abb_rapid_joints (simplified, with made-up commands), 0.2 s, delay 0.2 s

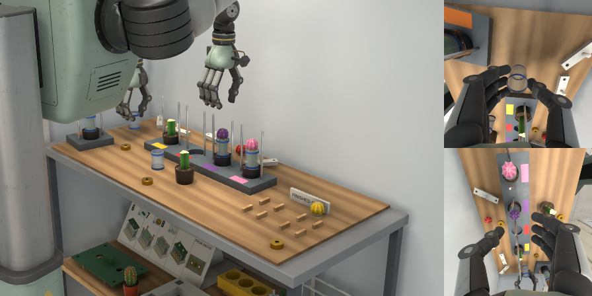R joints 104 2 -115 69 -72 24 -11, 595 -6 1057, -3 0 -100, -98 20 3, 47, tips 0 -33 145, 23 31 147, 0 32 147, -23 31 147. L joints 91 29 -126 51 -63 23 -74, 653 362 931, -3 0 -100, 98 -20 -3, 30, tips 0 24 145, 23 -21 146, 0 -24 147, -23 -20 146. Torso joints 848. Base. Camera -800 -980 1578, 76 53 -36, 57 -82 1
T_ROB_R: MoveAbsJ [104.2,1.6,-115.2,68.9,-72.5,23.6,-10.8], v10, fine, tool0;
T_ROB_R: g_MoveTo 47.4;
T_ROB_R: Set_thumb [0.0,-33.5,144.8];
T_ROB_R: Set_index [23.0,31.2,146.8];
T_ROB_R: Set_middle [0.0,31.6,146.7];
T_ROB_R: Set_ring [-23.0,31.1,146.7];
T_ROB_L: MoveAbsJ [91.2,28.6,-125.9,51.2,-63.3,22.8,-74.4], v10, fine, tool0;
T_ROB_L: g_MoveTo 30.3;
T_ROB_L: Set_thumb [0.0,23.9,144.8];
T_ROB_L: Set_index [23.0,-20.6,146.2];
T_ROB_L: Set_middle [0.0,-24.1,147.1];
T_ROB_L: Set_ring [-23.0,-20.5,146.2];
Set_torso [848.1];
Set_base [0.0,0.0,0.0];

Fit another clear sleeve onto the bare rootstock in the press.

T_ROB_R: MoveAbsJ [104.2,1.6,-115.3,68.8,-72.5,23.6,-10.9], v10, fine, tool0;
T_ROB_R: g_MoveTo 47.1;
T_ROB_R: Set_thumb [0.0,-33.1,144.8];
T_ROB_R: Set_index [23.0,30.8,146.6];
T_ROB_R: Set_middle [0.0,31.4,146.2];
T_ROB_R: Set_ring [-23.0,31.5,146.7];
T_ROB_L: MoveAbsJ [100.5,33.8,-118.2,75.4,-72.5,15.5,-60.5], v500, fine, tool0;
T_ROB_L: g_MoveTo 15.6;
T_ROB_L: Set_thumb [0.0,19.8,144.0];
T_ROB_L: Set_index [23.0,-20.8,146.3];
T_ROB_L: Set_middle [0.0,-18.1,146.1];
T_ROB_L: Set_ring [-23.0,-21.1,146.3];
Set_base [0.0,-0.1,0.0];
